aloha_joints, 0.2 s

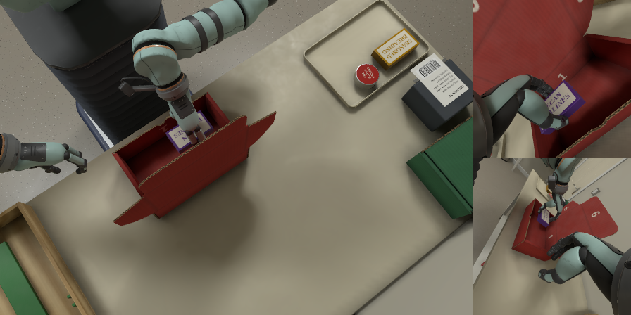R joints 19 68 -11 132 100 -77 7, 384 -227 170, 14 0 -99, 46 88 7, 30, tips 12 18 104, 17 61 105, 3 61 105. L joints 55 26 -60 114 65 -125 121, 434 12 94, 0 1 -100, -100 1 0, 47, tips 13 -10 104, 18 -69 105, 4 -70 105. Torso joints 277. Base. Camera 747 -100 966, -23 18 -96, 59 80 1
[0.967, 0.452, -1.047, 1.992, 1.131, -2.177, 2.120, 0.59, 0.013, -0.010, 0.104, 0.018, -0.069, 0.105, 0.004, -0.070, 0.105, 0.332, 1.185, -0.183, 2.309, 1.743, -1.344, 0.129, 0.38, 0.012, 0.018, 0.104, 0.017, 0.061, 0.105, 0.003, 0.061, 0.105, 0.277, 0.000, 0.000, 0.000]

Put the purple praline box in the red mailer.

[0.928, 0.452, -1.093, 1.952, 1.020, -2.071, 2.071, 0.41, 0.014, -0.019, 0.103, 0.018, -0.063, 0.105, 0.004, -0.067, 0.104, 0.332, 1.185, -0.184, 2.310, 1.742, -1.344, 0.129, 0.38, 0.012, 0.018, 0.104, 0.018, 0.062, 0.105, 0.003, 0.061, 0.105, 0.277, 0.000, 0.000, 0.000]
